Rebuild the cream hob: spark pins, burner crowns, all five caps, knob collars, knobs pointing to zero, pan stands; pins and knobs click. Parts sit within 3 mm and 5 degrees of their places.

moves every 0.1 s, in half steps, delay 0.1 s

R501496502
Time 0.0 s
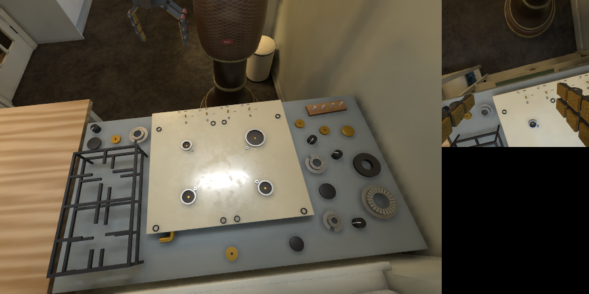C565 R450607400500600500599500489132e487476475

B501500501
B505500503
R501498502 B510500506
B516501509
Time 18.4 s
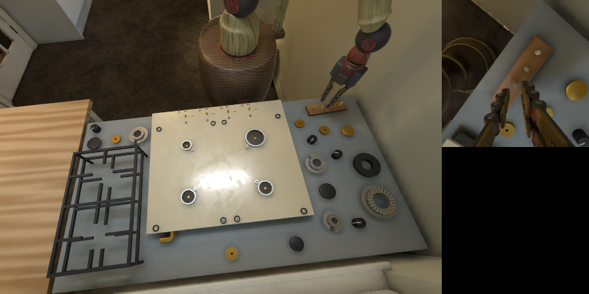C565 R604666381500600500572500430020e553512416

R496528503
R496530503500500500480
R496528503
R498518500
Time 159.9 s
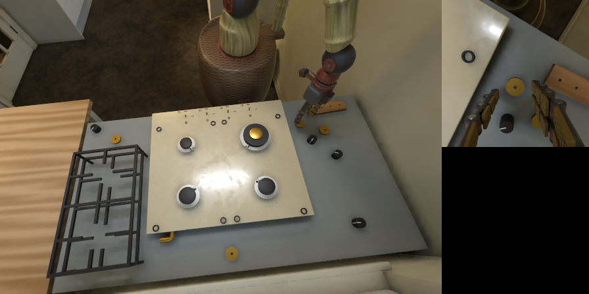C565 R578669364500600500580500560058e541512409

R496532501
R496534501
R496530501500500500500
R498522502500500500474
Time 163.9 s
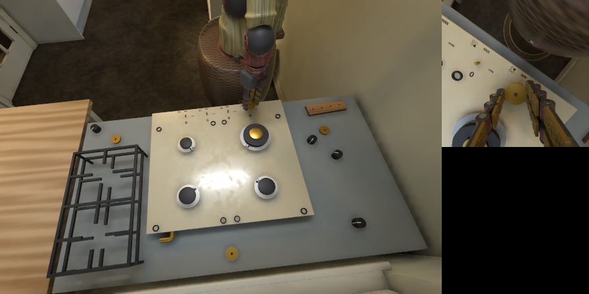C565 R523661375500600500573500569038e515503429

R498508502
R498510502
R498506502
R498504500
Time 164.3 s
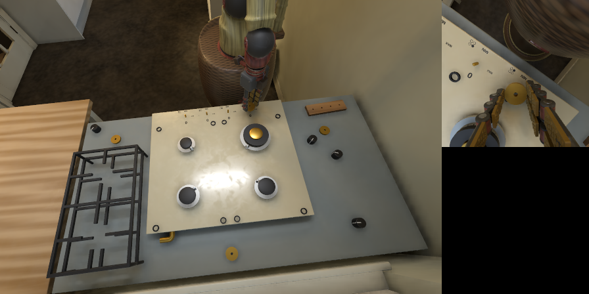C565 R523663376500600500573500569038e515503427

R498504502
hold
R498500500
hold
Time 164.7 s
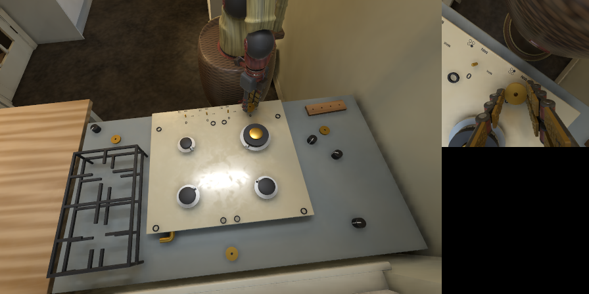C565 R523664376500600500573500569038e515504426

hold
R498506502
R498514502
R498516502
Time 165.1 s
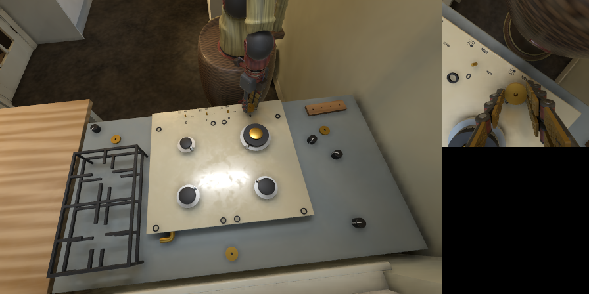C565 R523665376500600500573500569038e516504426

R498512500
R498506500
R498500502
hold
hold
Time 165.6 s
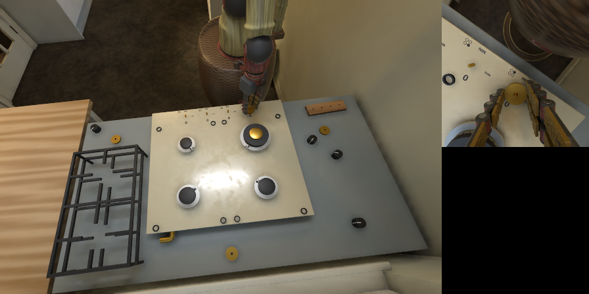C565 R523667375500600500573500568038e516506422

R498500502500500500515
hold
hold
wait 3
R498496502
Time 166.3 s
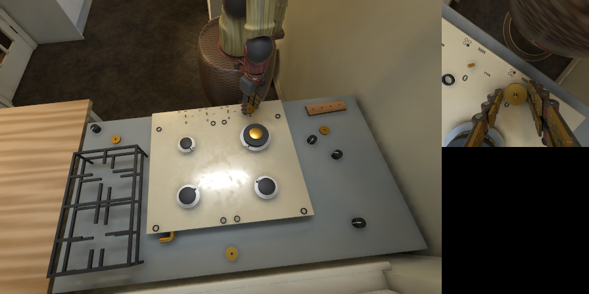C565 R523668375500600500573500568049e516506422

hold
hold
hold
R498480500500500500505
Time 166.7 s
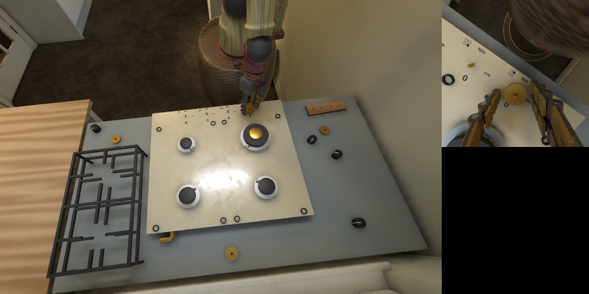C565 R523667376500600500573500569053e516506422

R502462500
R524446496
R549446489
R579464478
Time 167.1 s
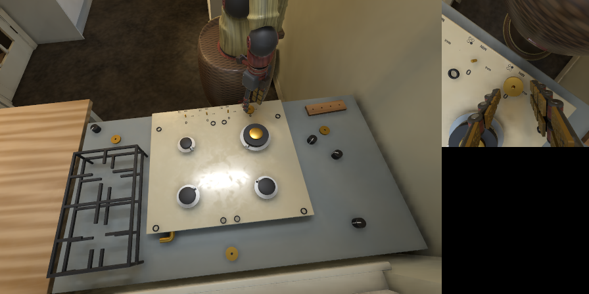C565 R527660375500600500573500569054e516503428

R603490472
R612506470
R615510471
R613510474
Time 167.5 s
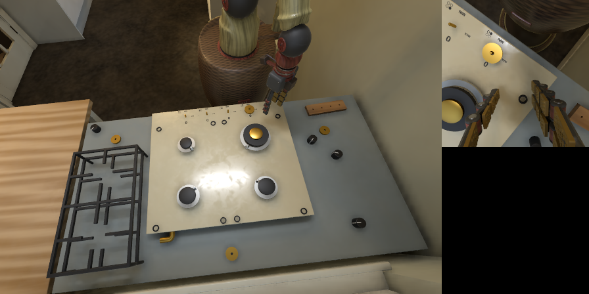C565 R547658369499600500573501568058e521503424

R611512474
R611514472
R611518472
R611522472
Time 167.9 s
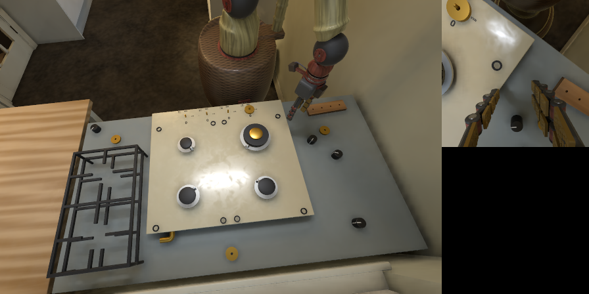C565 R570661363499600500573501568058e533507415

R611524472
R607524473
R597524475
R576522480
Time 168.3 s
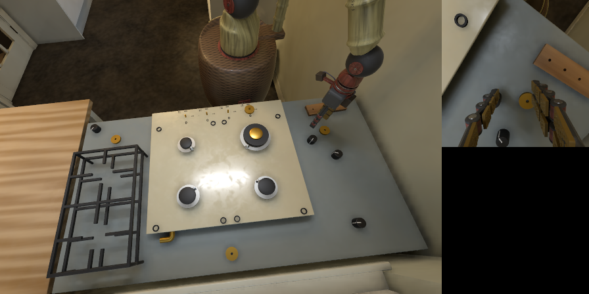C565 R593666357499600500573501568058e547514406

R552516487
R525506493
hold
hold
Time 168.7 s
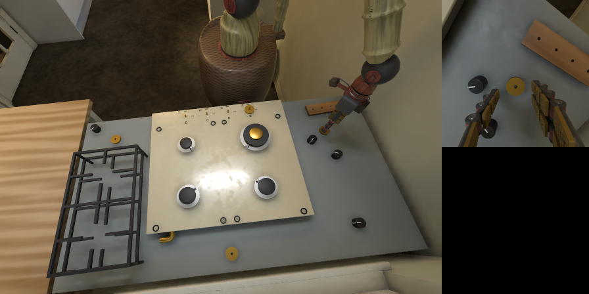C565 R603669355499600500573500569058e555519402

hold
R498508502
R498520502
R498532502
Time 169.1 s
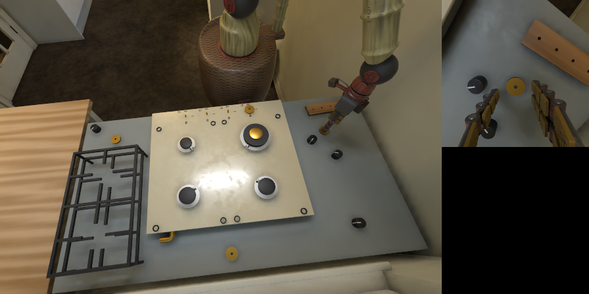C565 R602670355500600500573500569058e555519402

R496534501
R496530503
R496520503498500500474
R496512503
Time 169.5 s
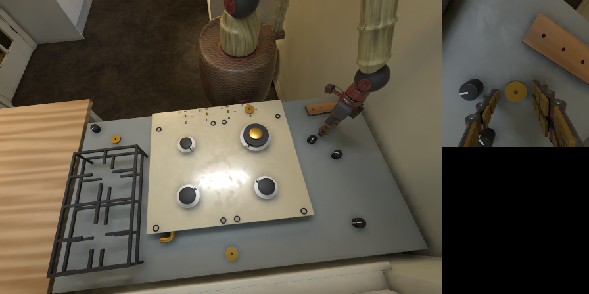C565 R602677355500600500573500568058e558523399

R498504502
R498498500500500498500
R498496500
hold
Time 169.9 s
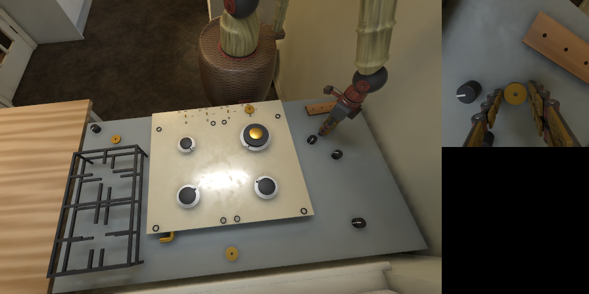C565 R602679355500600500573500568042e559524398

hold
hold
hold
R498496502500500500490
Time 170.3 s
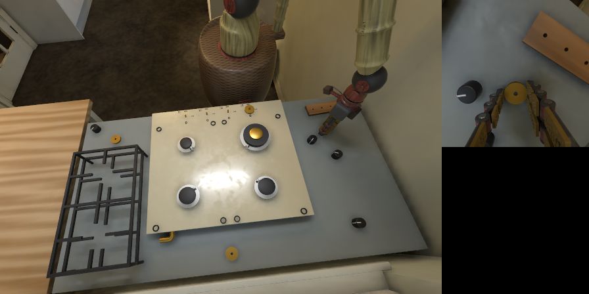C565 R602679355500600500573500568038e559524398

R498494502
R496478503
R490460502
R467442506500504500500
R439436513500510500500
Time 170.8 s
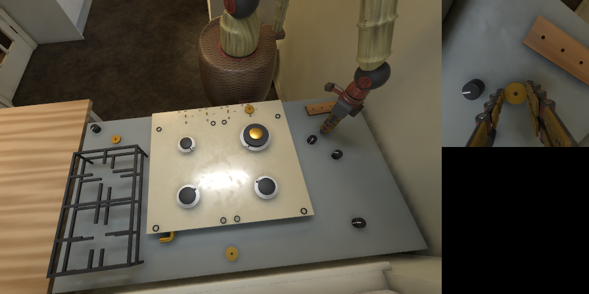C565 R601674355500600500573500568038e557522400

R414444517500518500500
R398458520500526500500
R390470522502530502500
R388474520502532502500
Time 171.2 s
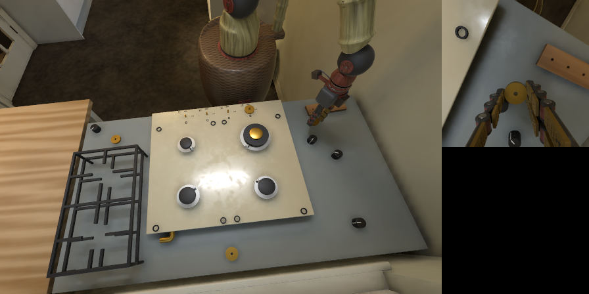C565 R583664358501600499582499557038e544513407

R388478520500532502500
R386482522500532502500
R386484522501532504500
R386484520501532504500
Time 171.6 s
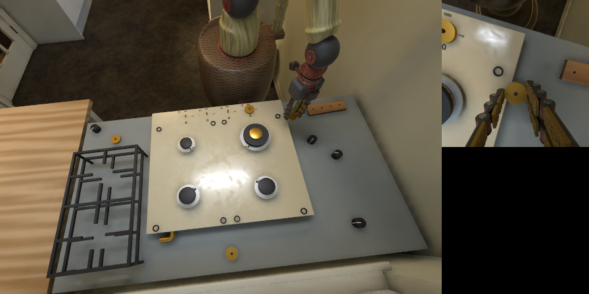C565 R561660362502600500593499538038e531507415

R386484520500532502500
R384486521500532502500
R384488523501532504500
R384492521501532504500
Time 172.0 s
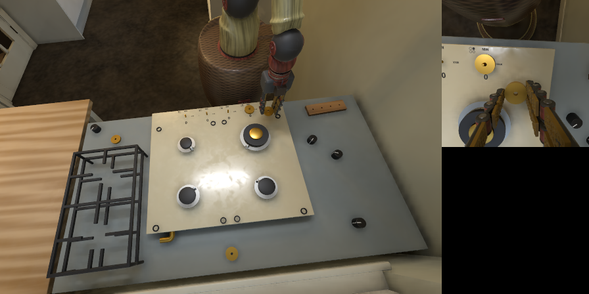C565 R541658366502600500598498519038e520503423

R386494520501532504500
R386498520500532502500
R388500520501526504500
R396506519501520504500
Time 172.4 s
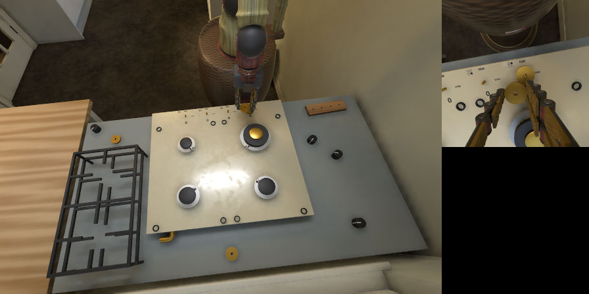C565 R515657370502600500600498494038e514502428

R423514514
R455520508501504504500
R480514503
hold
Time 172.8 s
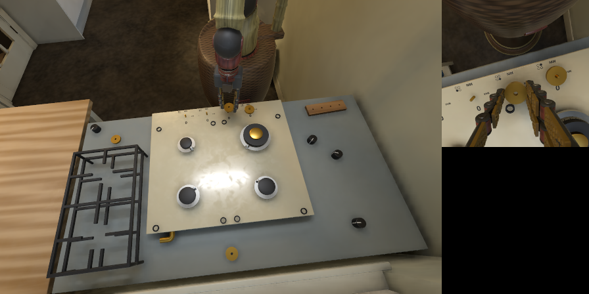C565 R501660373501600500599499487038e510502427

R498498502498500500500
hold
hold
R498502500
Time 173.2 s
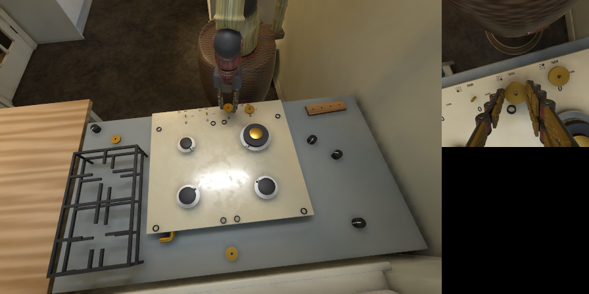C565 R501661373500600500599500487038e510503427

R498510500
R498510502
R498506502
R498504502
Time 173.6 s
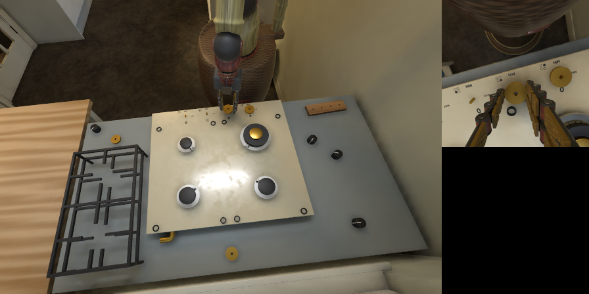C565 R501663373500600500599500487038e510503425

R498506502
R498504502
hold
hold
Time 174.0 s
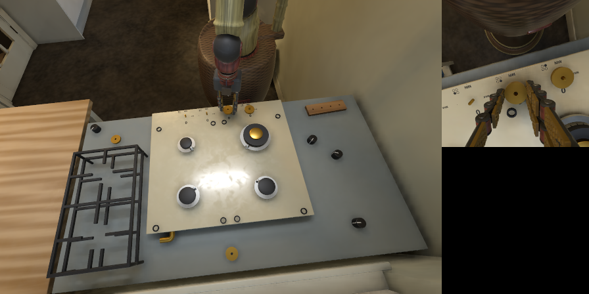C565 R501664373500600500599500487038e509504423

hold
hold
hold
R499496504
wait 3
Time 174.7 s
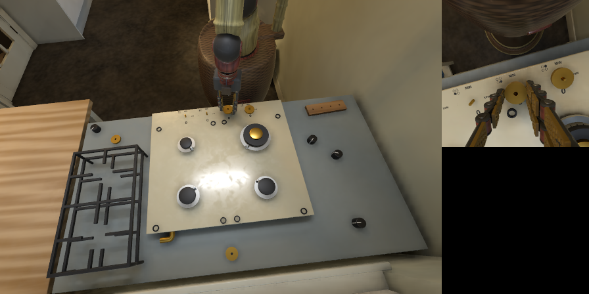C565 R501664373500600500599500487038e509504424

R500506502
R500514502
R500518502
R498512500
R498506500
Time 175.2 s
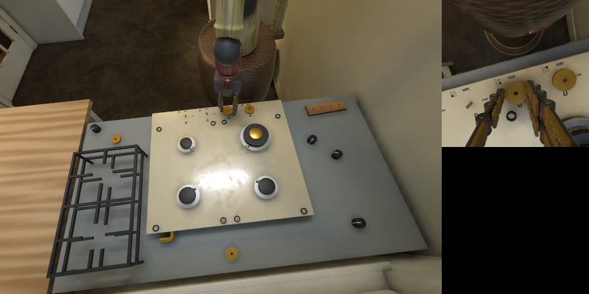C565 R501666373500600500599500487038e509505421

hold
hold
R498498502500500500515
hold
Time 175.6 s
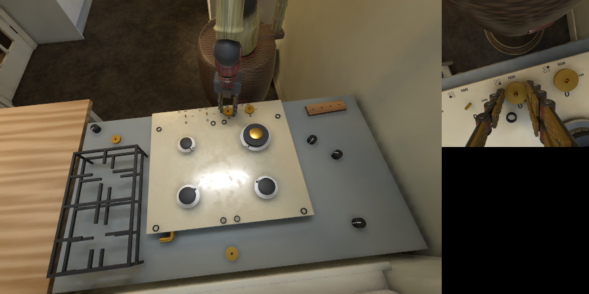C565 R501667373500600500599500487038e509506420

hold
hold
R500498502
hold
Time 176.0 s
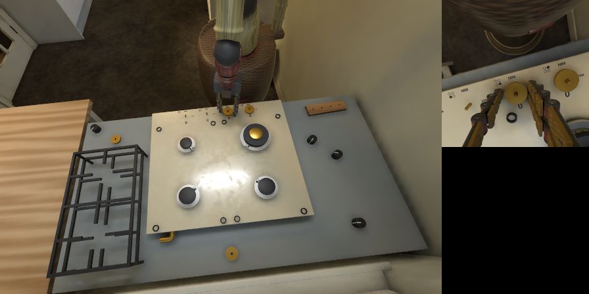C565 R501667373500600500599500487050e509506420

hold
hold
R498482500500500500505e503496520
R494464501e504488536
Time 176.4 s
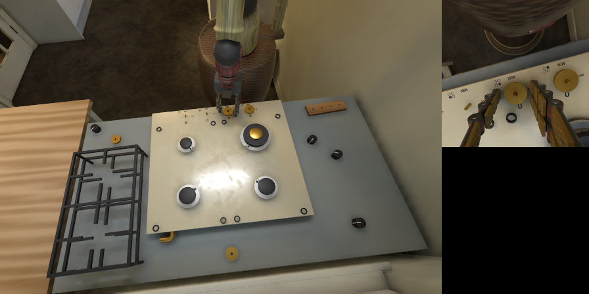C565 R501667373500600500599500487053e509506420

R473450497500502500500e501482540
R448448493500504500500e493484530
R418462484500508500500e483494507
R399480479500510500500
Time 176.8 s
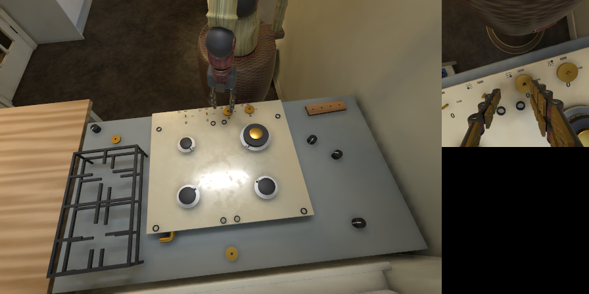C565 R494658372500600499599500485053e509503428

R388492477502512500500
R386496478500514502500
R387498479500514502500
R387500483500514502500
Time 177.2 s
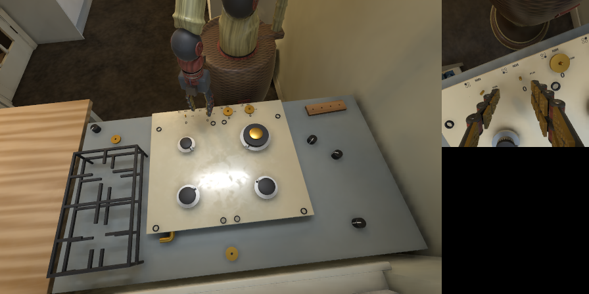C565 R472657367501600499597499477058e502504423

R389500481501514504500
R389502481501514504500
R389502479501514504500
R389504479500514502500
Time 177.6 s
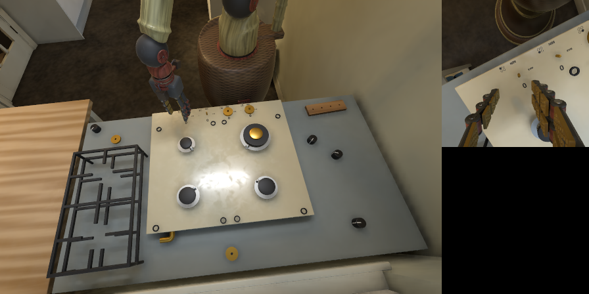C565 R449657363501600500594499467058e491507416

R391506481500514502500
R391510481498514502500
R391510481499514504500
R391512481501514504500
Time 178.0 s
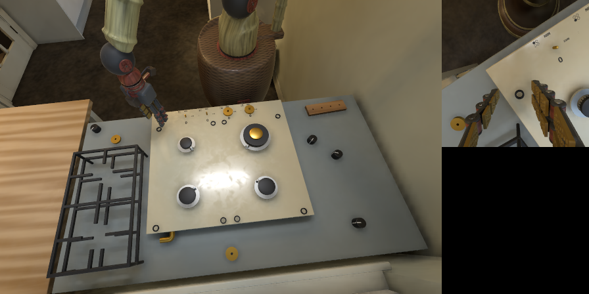C565 R427659358502600499591498458058e478512409

R393516480500514502500
R393518480500514502500
R393520480498512502500
R393522482499512504500
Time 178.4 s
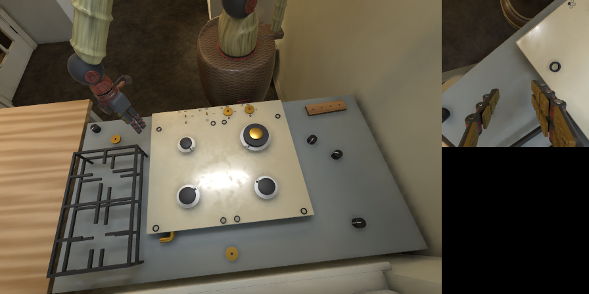C565 R405662354501600500586499449058e464520403

R400524483500512502500
R408524484500510502500
R429520486
R452514492
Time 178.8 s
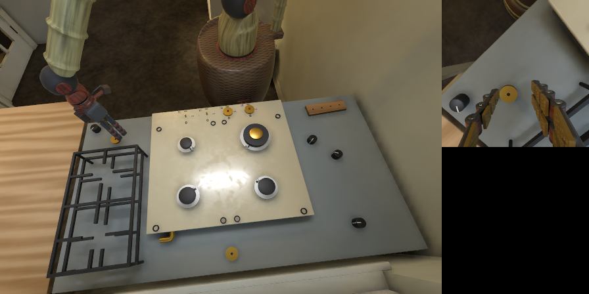C565 R384668350502600500582499443058e450531398

R477504496
hold
hold
hold
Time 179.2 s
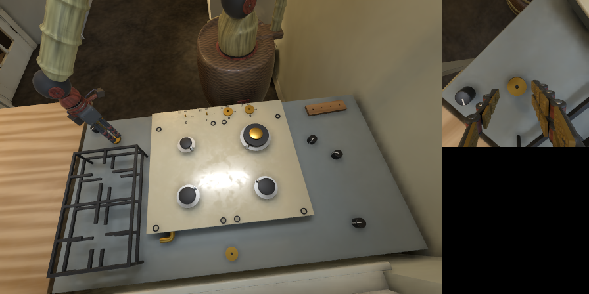C565 R380669349501600500582499443058e446535397

R500498502
hold
R500502502
R502512502
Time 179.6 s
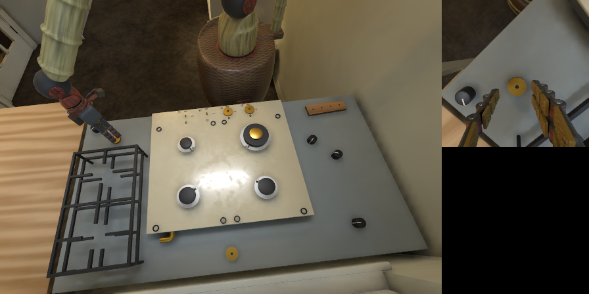C565 R379669349500600500582500443058e446535397

R504524501
R506532501
R504530501
R504524501
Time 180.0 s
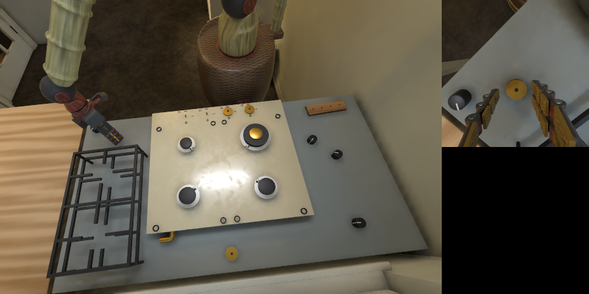C565 R380674348500600500582500443058e445538396

R502514502498500500474
R503508504
R501502504
hold
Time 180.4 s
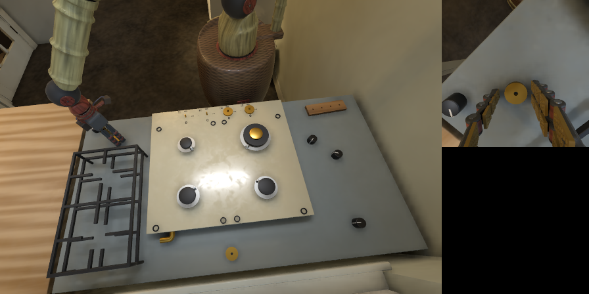C565 R380678348501600499582499443054e444540395

hold
R502496502
hold
hold
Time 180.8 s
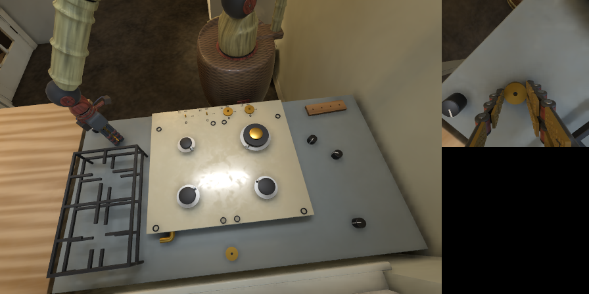C565 R380679348501600499582499443038e444540395

hold
R502496502500500502490
R502494502
R505480503
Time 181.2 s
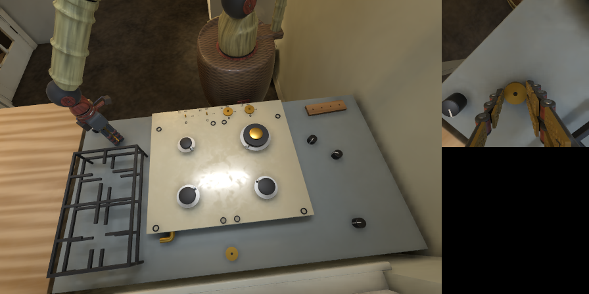C565 R380679348500600500582500443038e444540395

R511462504
R537448512
R566446519
R592450524
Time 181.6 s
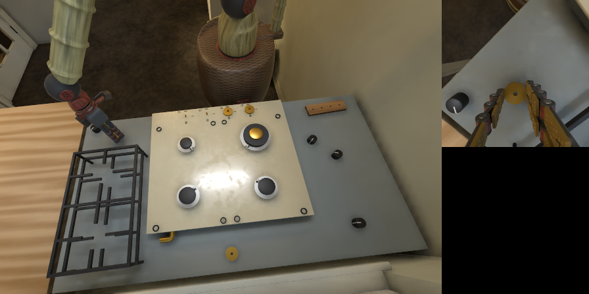C565 R385672350499600499582500443038e448535397

R600454527
R605462528
R605466530501498496500
R607472530
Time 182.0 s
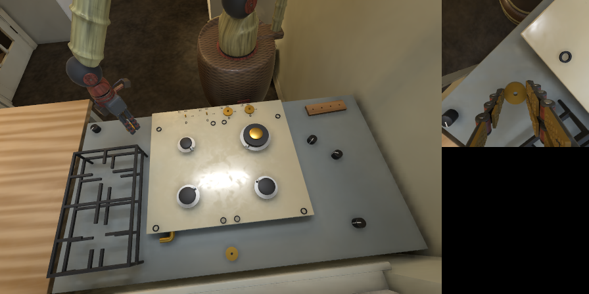C565 R405663355499600499582501443038e462522402

R607474530
R609478529
R609480529
R611482529500498498500
